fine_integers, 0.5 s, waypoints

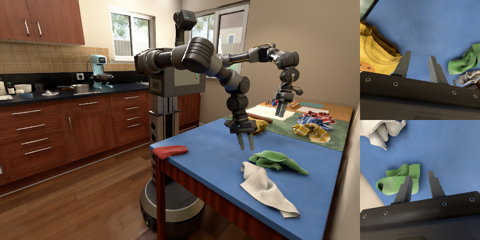R 593 -51 902, 36 2 -93, -93 -7 -36, 34. L 599 261 1001, 2 -17 -99, 65 -75 14, 39. Base. Camera 905 -738 1266, -71 62 -33, 66 75 2
59346,-5085,90202,-20878,19440,-3728,3425,59908,26053,100144,27911,10270,-587,3892,0,0,0

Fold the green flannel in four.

62479,-5520,88547,-22775,20792,-955,3425,59843,25997,100155,27930,10237,-561,3892,-5,0,-3
